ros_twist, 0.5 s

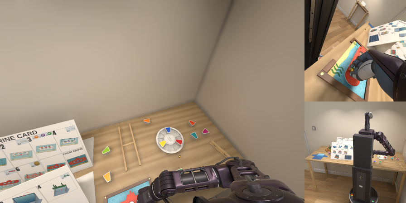R 160 3 35, -1 0 -100, -14 99 0, 4, tips 12 31 104, 21 49 106, 5 45 105, -9 36 47, -18 35 43. Base. Camera 129 -19 724, 68 -14 -71, -21 -98 0

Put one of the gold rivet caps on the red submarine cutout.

twist: {linear: {x: 0.000, y: 0.001, z: -0.010}, angular: {x: 0.00, y: 0.00, z: 0.00}}
gripper: {position: 0.000}
thumb: {thumb_x: 0.002, thumb_y: 0.001, thumb_z: 0.000}
index: {index_x: 0.000, index_y: 0.000, index_z: 0.000}
middle: {middle_x: 0.000, middle_y: -0.003, middle_z: -0.002}
ring: {ring_x: 0.000, ring_y: 0.000, ring_z: 0.000}
little: {little_x: 0.000, little_y: 0.000, little_z: 0.000}
cmd_vel: {linear: {x: 0.000, y: 0.000}, angular: {z: 0.000}}
